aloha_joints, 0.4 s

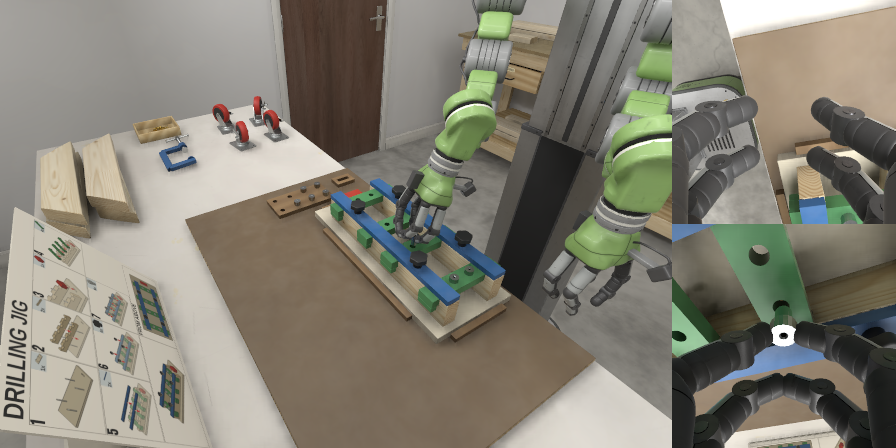R joints -37 25 17 77 113 134 88, 560 75 988, 32 -10 -94, 31 95 0, 10, tips 18 -13 145, 18 13 145, -18 4 142, -18 -5 142. L joints 24 -16 80 53 69 -158 -147, 456 363 1011, 0 0 -100, 98 -20 0, 33, tips 19 24 147, 18 -25 147, -18 -24 147, -18 24 147. Torso joints 779. Base. Camera 997 521 1481, -40 -68 -61, -85 52 -1
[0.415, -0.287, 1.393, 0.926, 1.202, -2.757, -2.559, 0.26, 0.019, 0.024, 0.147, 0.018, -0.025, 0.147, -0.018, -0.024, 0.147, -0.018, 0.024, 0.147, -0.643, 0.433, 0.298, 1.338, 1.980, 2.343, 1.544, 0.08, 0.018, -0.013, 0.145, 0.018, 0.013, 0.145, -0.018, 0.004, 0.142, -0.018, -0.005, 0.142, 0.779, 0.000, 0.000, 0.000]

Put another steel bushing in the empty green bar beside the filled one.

[0.414, -0.287, 1.393, 0.926, 1.202, -2.757, -2.559, 0.26, 0.018, 0.025, 0.146, 0.018, -0.024, 0.147, -0.018, -0.025, 0.146, -0.018, 0.025, 0.146, -0.641, 0.425, 0.285, 1.345, 2.000, 2.317, 1.564, 0.00, 0.018, 0.016, 0.128, 0.018, -0.026, 0.120, -0.018, -0.026, 0.120, -0.018, 0.025, 0.121, 0.779, 0.000, 0.000, 0.000]
